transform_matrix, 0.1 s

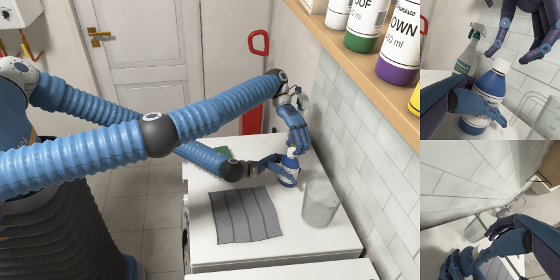R 964 47 186, 6 -20 -98, 31 -93 21, 57, tips 15 5 144, 23 77 142, 6 77 142, -10 78 137. L 975 19 66, 84 -44 -31, -50 -85 -15, 41, tips 15 -12 145, 22 -69 140, 6 -68 142, -10 -74 138. Camera 628 -722 899, 4 76 -65, 100 -8 -3
right matrix: 0.949 0.308 0.064 0.964 0.314 -0.929 -0.195 0.047 -0.001 0.205 -0.979 0.186; gripper: 0.057; thumb: 0.015 0.005 0.144; index: 0.023 0.077 0.142; middle: 0.006 0.077 0.142; ring: -0.010 0.078 0.137
left matrix: 0.197 -0.499 0.844 0.975 -0.275 -0.854 -0.441 0.019 0.941 -0.145 -0.306 0.066; gripper: 0.041; thumb: 0.015 -0.012 0.145; index: 0.022 -0.069 0.140; middle: 0.006 -0.068 0.142; ring: -0.010 -0.074 0.138

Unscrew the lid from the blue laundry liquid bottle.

right matrix: 0.949 0.309 0.065 0.964 0.315 -0.929 -0.195 0.048 0.000 0.205 -0.979 0.169; gripper: 0.052; thumb: 0.015 0.008 0.144; index: 0.023 0.074 0.142; middle: 0.006 0.074 0.142; ring: -0.010 0.074 0.137
left matrix: 0.200 -0.500 0.843 0.975 -0.279 -0.853 -0.440 0.019 0.939 -0.147 -0.310 0.066; gripper: 0.026; thumb: 0.015 -0.043 0.144; index: 0.021 -0.056 0.138; middle: 0.006 -0.056 0.138; ring: -0.010 -0.066 0.136
